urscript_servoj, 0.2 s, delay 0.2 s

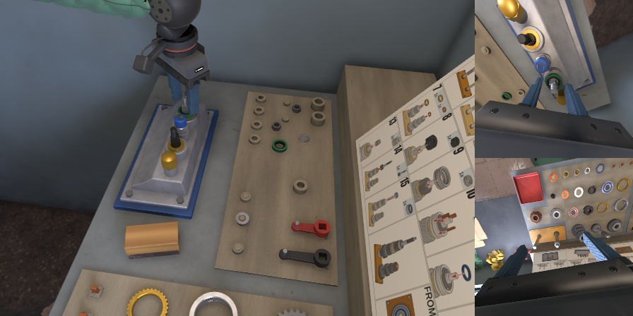R joints 108 43 -88 117 -71 96 -104, 633 -105 400, 0 0 -100, 0 100 0, 110. L joints -14 80 13 109 80 -91 62, 582 670 116, 0 0 -100, -71 70 0, 44. Torso joints 666. Base. Camera 710 112 601, -2 65 -76, 100 6 2
servoj([1.8933, 0.7426, -1.5365, 2.0501, -1.2470, 1.6806, -1.8112]) # right
rq_move(0) # right
servoj([-0.2464, 1.4017, 0.2264, 1.9084, 1.4022, -1.5937, 1.0839]) # left
rq_move(153) # left
set_torso([0.666])
set_base([0.000, 0.000, 0.0000])

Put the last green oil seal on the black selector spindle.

servoj([1.8923, 0.7425, -1.5371, 2.0498, -1.2480, 1.6800, -1.8117]) # right
servoj([-0.2232, 1.4977, 0.2308, 1.8965, 1.5002, -1.5930, 1.0972]) # left
set_base([0.000, 0.000, -0.0002])
